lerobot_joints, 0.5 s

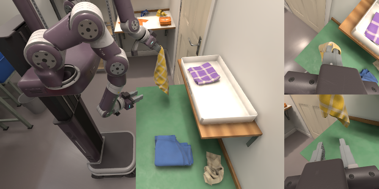R joints -14 67 81 61 -27 -98 -14, 313 -21 995, 70 65 -31, 68 -73 0, 36. L joints -32 18 33 115 77 -36 -19, 440 103 1208, 58 31 -75, 50 -87 2, 2. Torso joints 985. Base. Camera 371 -630 1653, -4 68 -73, 100 -2 -7
{"right_j1.pos": -14.1, "right_j2.pos": 67.1, "right_j3.pos": 81.2, "right_j4.pos": 61.0, "right_j5.pos": -27.5, "right_j6.pos": -98.2, "right_j7.pos": -13.9, "right_grip.pos": 38, "left_j1.pos": -32.0, "left_j2.pos": 18.1, "left_j3.pos": 33.3, "left_j4.pos": 114.7, "left_j5.pos": 76.8, "left_j6.pos": -36.0, "left_j7.pos": -18.8, "left_grip.pos": 2, "t1.pos": 985.0, "forward.pos": 0.0, "left.pos": 0.0, "turn_left.pos": 0.0}

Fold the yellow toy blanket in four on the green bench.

{"right_j1.pos": -31.6, "right_j2.pos": 66.3, "right_j3.pos": 81.3, "right_j4.pos": 62.0, "right_j5.pos": -6.1, "right_j6.pos": -102.0, "right_j7.pos": -3.2, "right_grip.pos": 38, "left_j1.pos": -33.8, "left_j2.pos": 27.4, "left_j3.pos": 23.4, "left_j4.pos": 109.5, "left_j5.pos": 104.5, "left_j6.pos": -40.7, "left_j7.pos": -28.1, "left_grip.pos": 0, "t1.pos": 985.0, "forward.pos": 0.0, "left.pos": 0.1, "turn_left.pos": 0.0}
